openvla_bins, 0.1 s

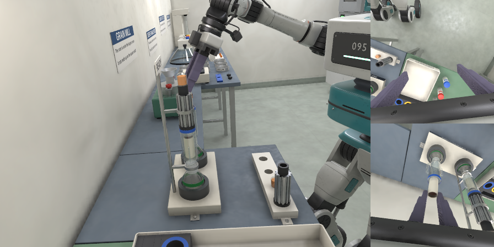R 2 -104 808, -39 88 26, 22 37 -90, 25. L 339 6 353, 10 91 39, 47 30 -83, 128. Base. Camera 1289, -10 -91 -39

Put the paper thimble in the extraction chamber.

129 134 130 128 128 128 47 128 128 128 128 128 128 255 128 128 128
